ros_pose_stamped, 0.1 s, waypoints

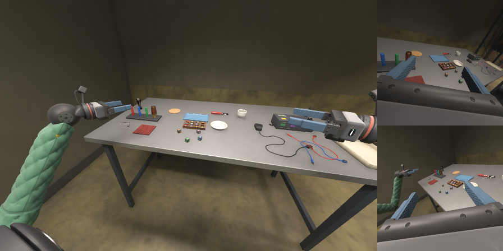R 595 -159 264, 38 92 -7, 92 -38 -7, 110. L 568 523 222, 91 -40 -7, -40 -91 8, 110. Camera 142 33 435, 81 30 -50, 35 -94 0
right_pose: {position: {x: 0.5945, y: -0.1589, z: 0.2642}, orientation: {x: -0.622, y: -0.386, z: -0.551, w: 0.400}}
right_gripper: {position: 0.1100}
left_pose: {position: {x: 0.5683, y: 0.5233, z: 0.2216}, orientation: {x: 0.722, y: -0.120, z: 0.661, w: 0.169}}
left_gripper: {position: 0.1100}

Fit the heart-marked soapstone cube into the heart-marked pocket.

right_pose: {position: {x: 0.5942, y: -0.1589, z: 0.2793}, orientation: {x: -0.622, y: -0.386, z: -0.551, w: 0.400}}
left_pose: {position: {x: 0.5680, y: 0.5235, z: 0.2366}, orientation: {x: 0.722, y: -0.121, z: 0.661, w: 0.169}}
